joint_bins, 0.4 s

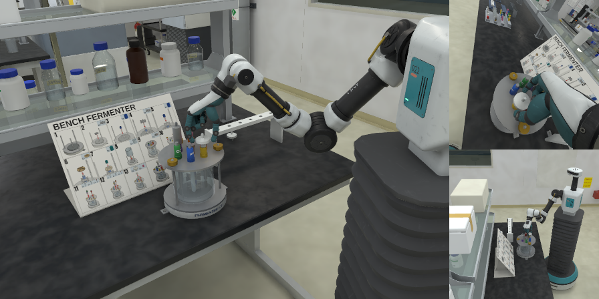R joints 27 17 110 24 -97 18, 528 -274 229, 1 21 -98, 100 -8 0, 31, tips 15 15 124, 16 76 125, 7 45 63, -10 43 56, -22 42 51. Torso joints 448. Base. Camera 517 725 710, -5 -88 -46, -100 7 -4

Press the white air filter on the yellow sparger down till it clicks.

131 129 130 129 123 129 79 128 129 128 127 128 128 128 127 135 128 126 132 128 126 133 128 128 128 128
